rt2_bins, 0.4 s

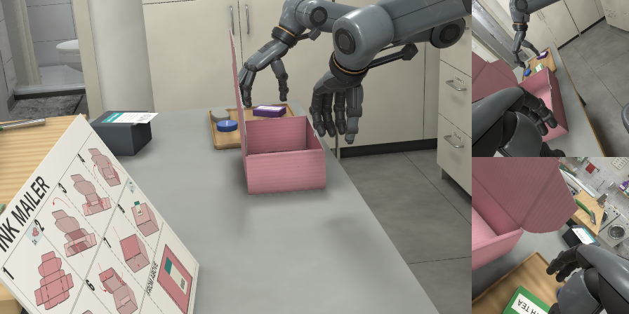R 477 -244 873, 1 2 -100, 96 28 2, 74, tips 17 1 124, 28 92 125, 6 92 125, -17 92 121. L 361 170 917, 0 0 -100, -28 96 0, 31, tips 17 -23 124, 26 -71 124, 6 -71 124, -15 -71 121. Base. Camera 555 1355 1321, 0 -94 -35, -100 3 -7

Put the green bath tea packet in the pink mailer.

0 128 128 123 128 128 128 60 128 128 128 128 128 128 128 128 128 128 128 128 128 128 128 128 128 128 172 128 128 128 128 128 128 128 128 128 128 128 128 128 128 128
